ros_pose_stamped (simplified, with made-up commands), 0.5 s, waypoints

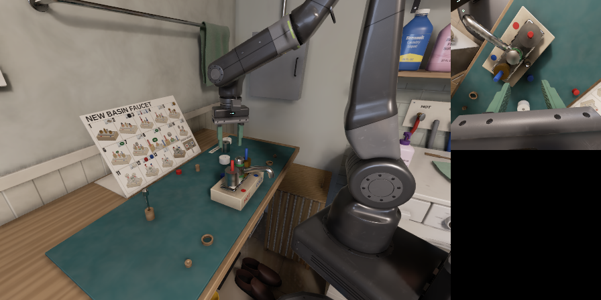R 436 156 171, 0 1 -100, 33 94 1, 55. Base. Camera -89 521 441, 76 -50 -42, -55 -83 0
pose: {position: {x: 0.4356, y: 0.1558, z: 0.1713}, orientation: {x: -0.168, y: -0.986, z: -0.005, w: 0.002}}
gripper: {position: 0.0549}
base: {forward: 0.0000, left: 0.0000, turn_left: 0.000}

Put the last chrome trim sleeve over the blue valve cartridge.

pose: {position: {x: 0.6073, y: 0.0569, z: 0.1417}, orientation: {x: -0.168, y: -0.986, z: -0.003, w: 0.000}}
